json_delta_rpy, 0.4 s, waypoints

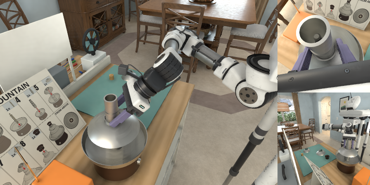R 617 330 242, 55 48 -68, 65 -76 0, 55. Base. Camera 351 648 654, 38 -69 -62, -87 -49 0

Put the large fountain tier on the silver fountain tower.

{"arm": {"position": {"x": 0.2, "y": 0.0, "z": -4.4}, "grip": 0.37}, "base": {"forward": -0.1, "left": 0.0, "turn_left": 0.0}}
